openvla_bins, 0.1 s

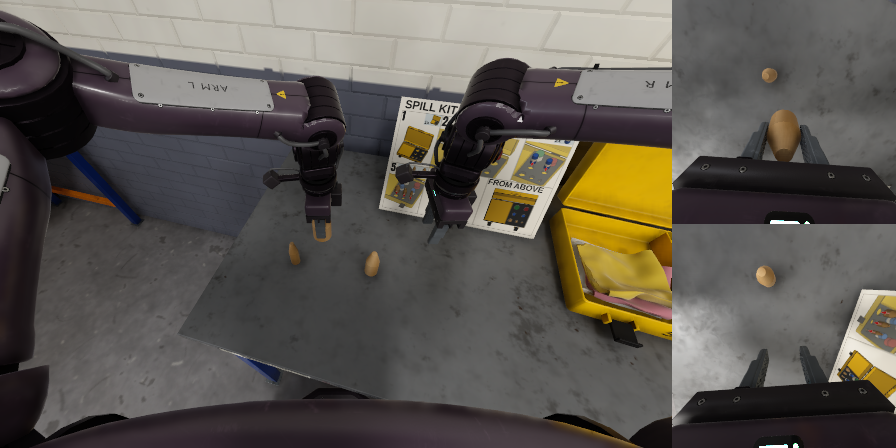R 200 10 546, 0 62 79, 1 -79 62, 43. L -33 1 593, 0 62 79, 0 -79 62, 43. Base. Head 0 52. Camera 580, 0 -62 -79

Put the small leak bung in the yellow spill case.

127 128 128 128 128 128 100 124 122 123 128 128 128 89 128 128 128 128 128
